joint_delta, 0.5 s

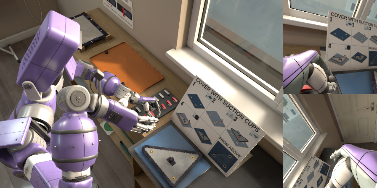R joints 126 50 -44 122 -99 108 -46, 438 -141 568, 45 67 -59, 68 -69 -25, 96, tips 15 -12 123, 21 106 124, 4 106 125, -13 107 122. L joints 30 44 -32 118 5 -53 106, 511 163 89, 43 -57 -70, -80 -60 1, 8, tips 15 -29 124, 16 -61 125, 6 -45 63, -10 -43 56. Torso joints 464. Base. Camera 448 -602 1195, -1 64 -77, 100 0 -1

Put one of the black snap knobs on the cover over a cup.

R499501500501500499500500 L694410345357668587308492t501488497i502511496m500500500r500500500 B500500500
